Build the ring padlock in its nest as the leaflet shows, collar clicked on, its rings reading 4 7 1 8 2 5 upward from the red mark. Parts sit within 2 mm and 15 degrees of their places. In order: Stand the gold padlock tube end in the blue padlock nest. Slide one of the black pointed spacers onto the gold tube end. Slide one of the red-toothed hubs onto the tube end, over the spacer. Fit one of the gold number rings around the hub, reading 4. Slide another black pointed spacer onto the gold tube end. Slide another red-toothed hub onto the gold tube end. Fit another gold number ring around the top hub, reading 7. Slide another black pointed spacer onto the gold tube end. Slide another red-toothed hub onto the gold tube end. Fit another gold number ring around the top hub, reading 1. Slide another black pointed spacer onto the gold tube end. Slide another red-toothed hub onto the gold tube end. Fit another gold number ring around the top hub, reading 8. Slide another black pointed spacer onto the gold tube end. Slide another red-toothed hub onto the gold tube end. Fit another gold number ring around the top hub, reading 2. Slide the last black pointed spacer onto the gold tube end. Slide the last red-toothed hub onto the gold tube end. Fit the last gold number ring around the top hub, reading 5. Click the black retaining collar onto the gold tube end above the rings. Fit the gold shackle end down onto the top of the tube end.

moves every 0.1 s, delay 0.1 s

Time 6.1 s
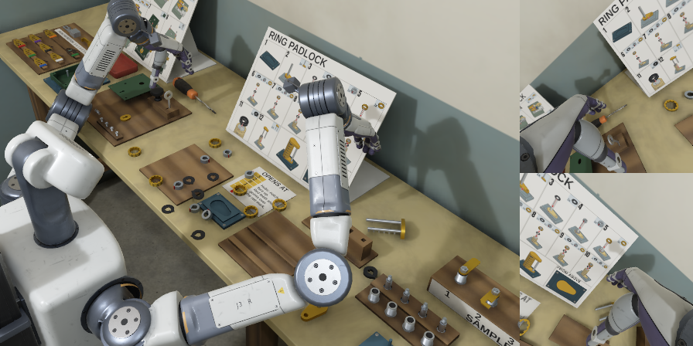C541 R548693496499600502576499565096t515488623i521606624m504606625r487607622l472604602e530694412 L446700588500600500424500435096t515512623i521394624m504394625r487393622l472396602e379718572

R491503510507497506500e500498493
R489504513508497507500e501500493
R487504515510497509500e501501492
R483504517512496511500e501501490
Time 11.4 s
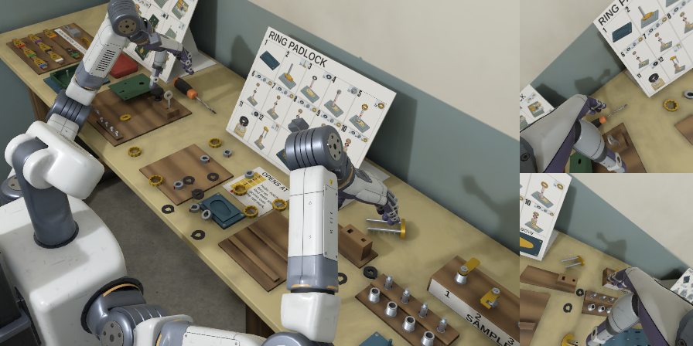C541 R546686440500600500594500535096t515488623i521606624m504606625r487607622l472604602e516682362 L446700588500600500424500435096t515512623i521394624m504394625r487393622l472396602e379718572

Li496500500m500544485r500542494l502524507
Li495500500m501555462r502563467l506554496
Lm502541456r503551448l507561468
Li498500500m502517469r502523457l505538455
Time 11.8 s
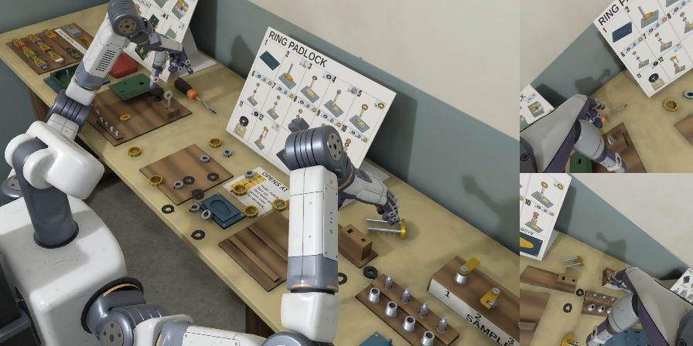C541 R546686441500600500594500535096t515488623i521606624m504606625r487607622l472604602e516682362 L446700588500600500424500435073t515512623i516395624m505453591r489457590l477451597e379718572

Lm501504488l501511465
Lm500501494l500500486
Rt500501500i500499500m500499500r500499500l500499500 Lt500499500i500501500m500500496r500499495l500499494
R496506497500502500500t500512501i500488501m500488500r500488500l500491505 L502501493500504501500t500488501i500511501e498499500
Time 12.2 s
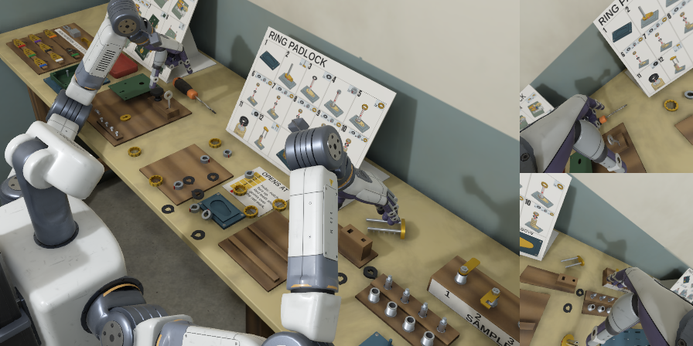C541 R546686441500600500594500535096t515488623i521605624m504606625r487607622l472604602e516682362 L446700588500600500424500435071t515512623i515395624m506457576r490460569l478462562e379718572

R490514492500504500500t500511501i500485501 L506504482501509501500t500486501i500512501e494496500
R483524485500506500500t500514501i500487501m500488500r500489500 L510508469503516502500t500487499i500515495m500500499e490494500
R478531481500508500500t500513500i500488500m500488500r500488500l501490503 L513511458504521503500t500489493i500514487e487493500
R476536479500509500500t500513500i500489500m500488500r500488500l501489502 L516513447504527504500t500487485i500513484e487486499
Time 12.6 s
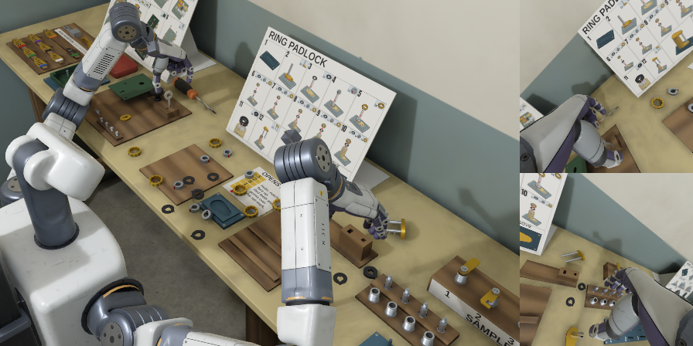C541 R540694436500600500596500528070t515504625i521588626m504591625r488591622l472593608e515688357 L449703577497600504413500451044t515495622i516415619m506456574r490460566l478461560e376716572

R476536480500510500500t500512500i500490500m500488500r500488500l500488501 L518515440504531504500t501489485i501510488e491484499
R481533485500507500500t500511500i500488500m500488500r500488500l500491500 L519517435505534503500t501489489i501509495e501492500
R488527491500504501500t500510500i500489500m500488500r500488500l499490500 L520518431506536502500t501494495i501503498e517499500
R494519495500501501500t500509500i500494500m500495500r500495500l500495500 L520519430507536502500t500496498e527505500
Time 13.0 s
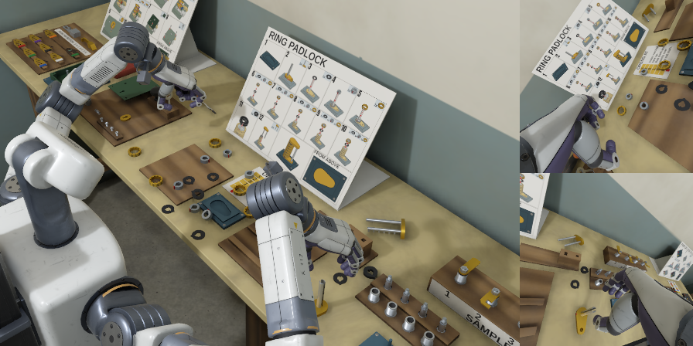C541 R533707430501600501598499518040t515519624i521573626m504575625r488575622l473578610e514695350 L456709553496599513400497492024t517481607i517427608m506456574r490460566l478461560e377712572

R498509498t500502500i500496500m500495500r500495500l500496500 L521519430507537501500t501492498i501505498m500500498r500500498l501500498
Rt500503500m500497500l500496500 L520518431506536500500t500497500i500503500m500500501r501500500l501500500
Rt500503499i500496499 L519518431506536499500t500495499i501507499m500500499r500500499l500500499
Rt501513497i500493498m500496499l500498500 L519518431507536498500t501487496i502514495m500500497r500500497l500500498
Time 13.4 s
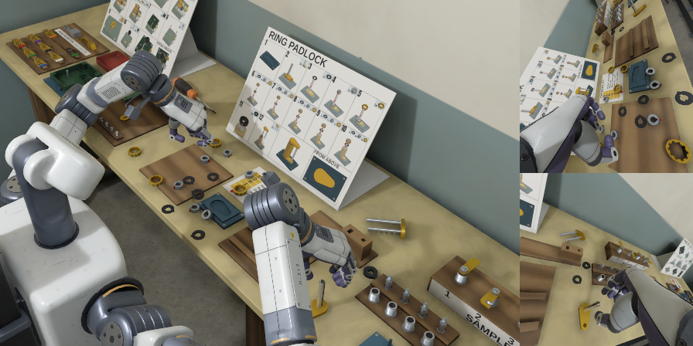C541 R532709429500600500598500518030t515524624i521568625m504570625r488570622l472572610e513697349 L464716527504597523408495540017t517476606i517431607m506456574r490460566l479461559e391714570

Rt500501500i500501500m500499500 L519518432506536498500t500498499i500504499m500500499r499500500l500500499
L517517438505534497500t500505501i499494502m500500502r500500502l500500501
L514514447504531496500i498490504m500500502r500500502
Rm500501500 L511514459503524497500m500500502r500500501
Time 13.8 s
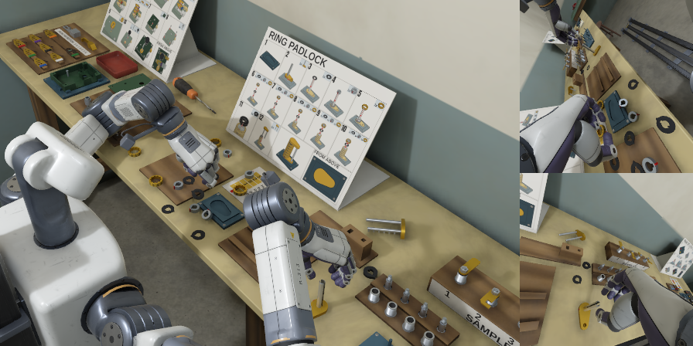C541 R532709429500600501598500518028t515526624i521569625m504569625r488570622l472572609e513697349 L471722502520594526435492575016t517475606i517431607m506456574r490460566l478461559e408717566

L509515471502517498500t500502501
Rt500499500 L503501501500500500500 B500500500
L504502501500500501500
hold
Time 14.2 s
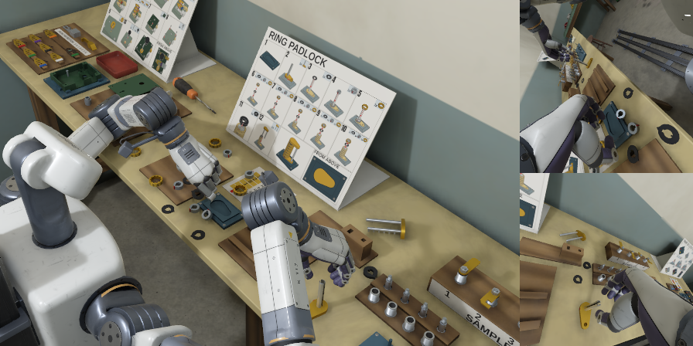C541 R532709429500600501598500518030t515524624i521569625m504569625r488570622l472572609e513697350 L472722500523593527439492579019t517477606i517429608m506457575r490460566l478461559e410717565

hold
hold
L502501500500500500500
Le497496501
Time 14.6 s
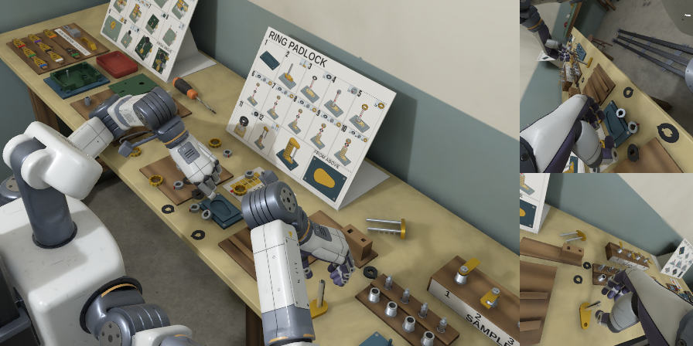C541 R532709429500600500598499518030t515524624i521569625m504569625r488570622l472572609e513697350 L472722501523593527439492579019t517477606i517429608m506457575r490460566l478461559e410717565

Le494491502
Le494490502
hold
hold
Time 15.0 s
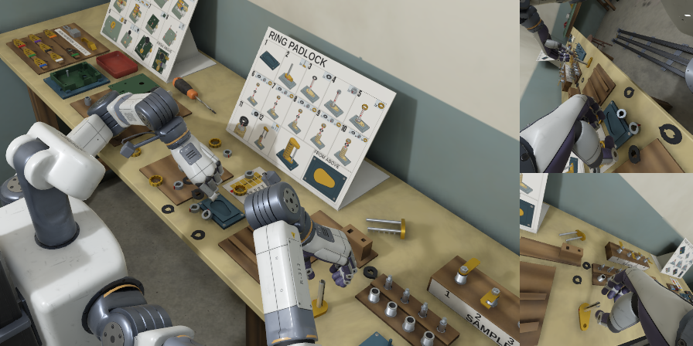C541 R532709429500600500598500518030t515524624i521569625m504569625r488570622l472572609e513697349 L473722500523594527439492579019t517477606i517429608m506457575r490460566l478461559e408715565

hold
hold
L500500500
R500497500 L500497500
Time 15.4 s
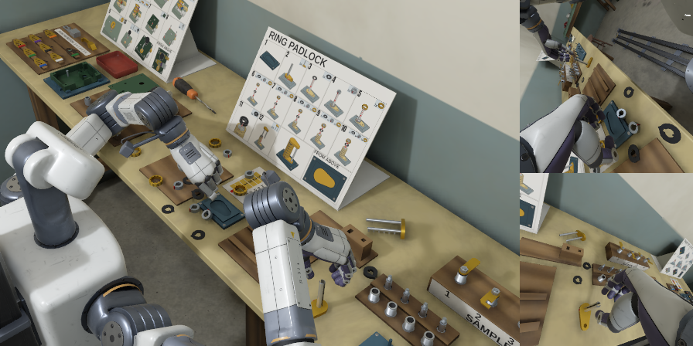C541 R532709429500600500598500518030t515524624i521569625m504569625r488570622l472572609e513697350 L472722500523594527439492579019t517477606i517429608m506457575r490460566l478461559e408715566

R500491500e500491500 L500491500e500491500
R500483500e500482500 L500483500e500482500
R500475500e500475500 L500475500e500475500
R500470500e500473501 L499470500e501472499
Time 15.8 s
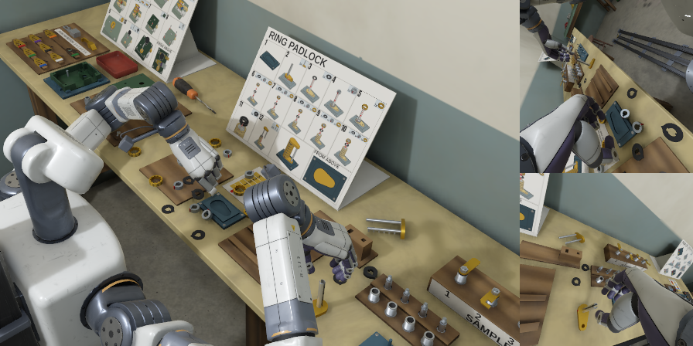C541 R532703429500600500598500518030t515524624i521569625m504569625r488570622l472572609e513691350 L472716501523594527439492579019t517477606i517429608m506457575r490460566l478461559e408709566

R500473500e500475501 L500473500e501475499
R500476500e500477501 L500475500e501476500
R500479500e500479500 L500479500e500479500
R500480500e500479500 L500480500e500479500
